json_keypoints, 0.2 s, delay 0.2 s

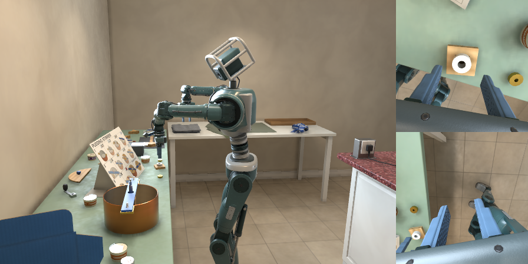R 358 -360 250, -1 1 -100, -86 -51 0, 38. L 471 -51 84, 0 1 -100, 35 -94 -1, 60. Base. Camera -54 1792 654, 15 -96 -22, -99 -15 1
{"right": {"points": [358.8, -360.8, 369.7, 383.0, -345.1, 249.6, 333.0, -374.8, 249.7]}, "left": {"points": [470.1, -51.7, 203.5, 484.6, -87.8, 83.3, 456.6, -13.3, 83.8]}, "base": [0.0, 0.0, 0.000]}

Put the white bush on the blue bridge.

{"right": {"points": [358.9, -360.8, 369.6, 383.1, -345.1, 249.5, 333.1, -374.8, 249.7]}, "left": {"points": [470.9, -50.8, 168.5, 485.3, -86.9, 48.2, 457.3, -12.5, 48.8]}, "base": [-0.1, 0.1, 0.000]}
